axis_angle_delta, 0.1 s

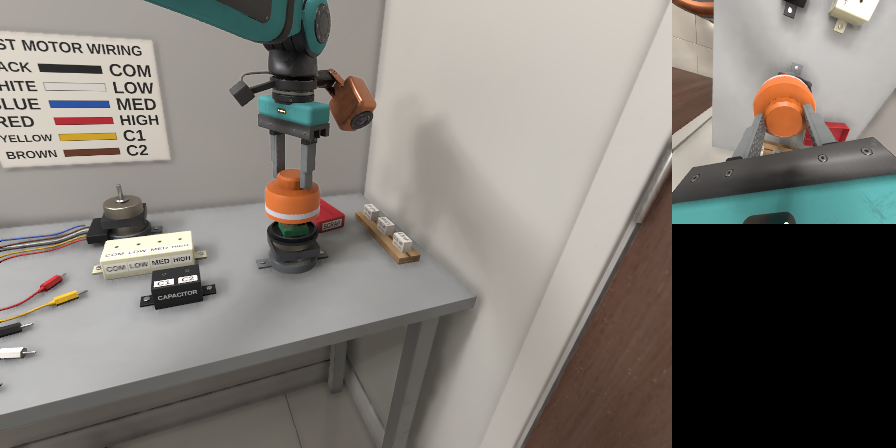R 374 -504 182, 0 0 -100, 95 30 0, 52. Camera -121 -231 389, 71 -53 -46, -57 -82 7

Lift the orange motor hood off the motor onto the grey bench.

position: -4.5 3.3 1.1; gripper: 4.2
